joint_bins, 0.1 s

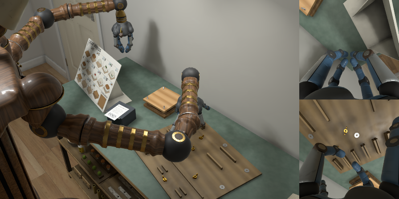R joints 52 77 -87 96 77 -94 -51, 717 -311 107, 0 0 -100, -7 100 0, 35, tips 0 -29 164, 145 0 158, 0 25 163, -146 0 157. L joints 42 95 -89 72 94 -92 35, 821 336 238, 0 0 -100, -100 -8 0, 16, tips 0 18 179, 18 0 179, 0 -18 178, -18 0 179. Torso joints 292. Base. Camera -179 -1156 1193, 49 63 -60, 76 -64 -5

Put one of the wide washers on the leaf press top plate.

132 127 128 130 128 128 125 46 128 131 127 129 128 127 128 130 129 127 128 127 128 128 128 128 128 128 128 21 128 128 128 128 128 128 128 128 128 128 128 128 128 128 128 128
